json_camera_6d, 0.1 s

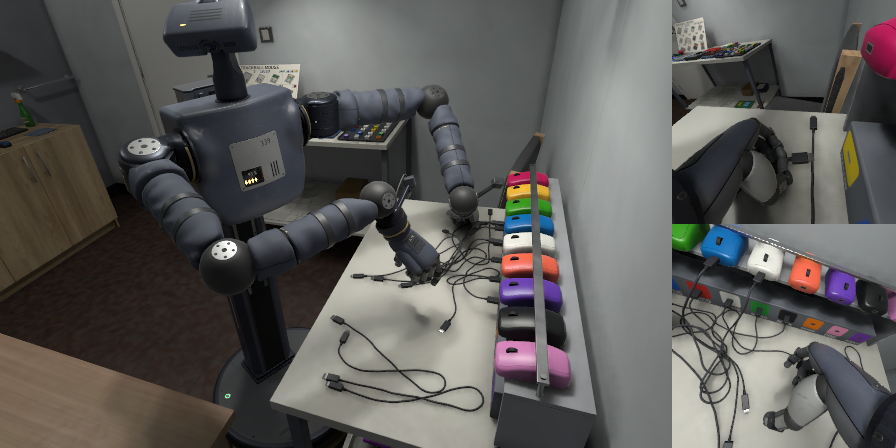R 182 108 924, 3 62 79, 82 44 -37, 50, tips 15 2 124, 15 91 125, 6 43 74, -10 40 66, -21 39 59. L 423 4 1244, 52 66 54, 18 53 -83, 0, tips 17 -41 104, 19 -53 108, 7 -44 65, -10 -42 58, -22 -41 52. Base. Camera 672, -8 -86 -51
{"right": {"position": [0.182, 0.108, 0.924], "rotation": [0.572, -0.655, 0.494, 0.820, 0.438, -0.368], "gripper": 0.050, "thumb": [0.015, 0.002, 0.124], "index": [0.015, 0.091, 0.125], "middle": [0.006, 0.043, 0.074], "ring": [-0.010, 0.040, 0.066], "little": [-0.021, 0.039, 0.059]}, "left": {"position": [0.423, 0.004, 1.244], "rotation": [0.834, -0.530, -0.153, 0.183, 0.527, -0.830], "gripper": 0.000, "thumb": [0.017, -0.041, 0.104], "index": [0.019, -0.053, 0.108], "middle": [0.007, -0.044, 0.065], "ring": [-0.010, -0.042, 0.058], "little": [-0.022, -0.041, 0.052]}, "base": [0.000, 0.000, 0.000]}

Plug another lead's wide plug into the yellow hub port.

{"right": {"position": [0.182, 0.108, 0.924], "rotation": [0.572, -0.655, 0.494, 0.820, 0.438, -0.368], "gripper": 0.050, "thumb": [0.015, 0.003, 0.124], "index": [0.015, 0.090, 0.125], "middle": [0.006, 0.043, 0.074], "ring": [-0.010, 0.040, 0.067], "little": [-0.021, 0.039, 0.059]}, "left": {"position": [0.425, 0.004, 1.245], "rotation": [0.863, -0.457, -0.217, 0.078, 0.544, -0.836], "gripper": 0.004, "thumb": [0.017, -0.033, 0.106], "index": [0.018, -0.061, 0.108], "middle": [0.007, -0.044, 0.070], "ring": [-0.010, -0.040, 0.065], "little": [-0.021, -0.040, 0.058]}, "base": [0.000, 0.000, 0.000]}
